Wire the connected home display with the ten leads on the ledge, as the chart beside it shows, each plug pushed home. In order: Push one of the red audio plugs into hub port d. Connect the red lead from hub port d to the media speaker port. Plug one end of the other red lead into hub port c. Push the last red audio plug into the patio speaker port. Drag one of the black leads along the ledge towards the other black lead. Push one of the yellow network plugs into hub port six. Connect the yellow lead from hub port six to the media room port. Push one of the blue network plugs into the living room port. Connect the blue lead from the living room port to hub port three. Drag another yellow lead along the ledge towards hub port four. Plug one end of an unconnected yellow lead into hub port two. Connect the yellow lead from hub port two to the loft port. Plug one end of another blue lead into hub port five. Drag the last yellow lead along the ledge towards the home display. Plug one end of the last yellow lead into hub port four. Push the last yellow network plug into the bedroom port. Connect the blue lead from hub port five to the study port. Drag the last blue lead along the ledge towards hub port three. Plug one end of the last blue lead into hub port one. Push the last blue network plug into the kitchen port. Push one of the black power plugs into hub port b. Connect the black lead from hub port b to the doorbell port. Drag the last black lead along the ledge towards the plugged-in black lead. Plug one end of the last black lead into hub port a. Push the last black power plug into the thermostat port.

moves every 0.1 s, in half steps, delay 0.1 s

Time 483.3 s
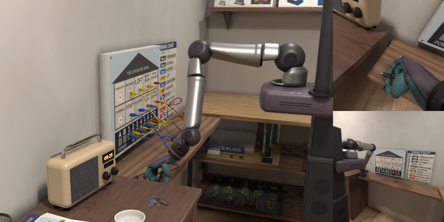C514 R491657586490592462403500525003t518533606i519558608m506544574r490540566l479539560e535533642

Rt500500499i500499499
Rt500504499i500498498m500500498r500500498l500500498
Rt501507498i501496497m500500497r500500497
R503500500m500500497l501500497
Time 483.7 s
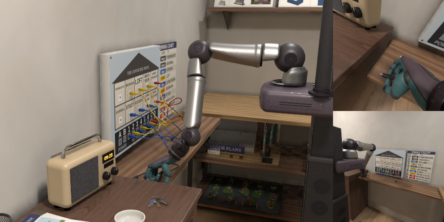C514 R491657586491592462403500525002t518533606i519556607m506544573r490540565l479539559e535533642

R501500501t500504499i501495498m500500497r500500497l501501497
Rt499502500i500497499m500500497r500500497
Rm500500497r500500497l500500498
Rt500502499m500500497r500500497l500500498
